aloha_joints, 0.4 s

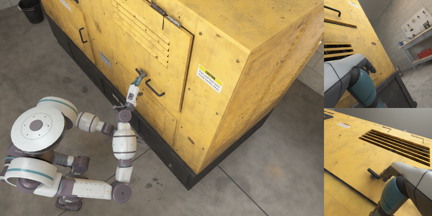R joints 100 -2 -68 109 -8 -31 56, 593 464 1016, 41 84 -34, 7 35 94, 119, tips 22 -14 152, 29 134 152, 7 132 154. L joints 3 28 3 120 11 5 18, 552 295 495, 73 -21 -65, -66 6 -75, 84, tips 22 14 152, 21 -126 154, 8 -54 93. Torso joints 202. Camera 770 -579 2274, -2 57 -82, 100 9 4
[0.055, 0.485, 0.061, 2.092, 0.201, 0.082, 0.323, 0.70, 0.022, 0.014, 0.152, 0.021, -0.126, 0.154, 0.008, -0.054, 0.093, 1.751, -0.031, -1.181, 1.902, -0.133, -0.544, 0.977, 1.00, 0.022, -0.014, 0.152, 0.029, 0.134, 0.152, 0.007, 0.132, 0.154, 0.202]

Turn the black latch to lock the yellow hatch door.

[0.056, 0.487, 0.061, 2.090, 0.202, 0.083, 0.324, 0.70, 0.022, 0.013, 0.152, 0.021, -0.129, 0.153, 0.008, -0.054, 0.093, 1.743, -0.031, -1.202, 1.888, -0.131, -0.547, 0.976, 0.97, 0.021, -0.014, 0.152, 0.031, 0.127, 0.154, 0.006, 0.129, 0.155, 0.202]
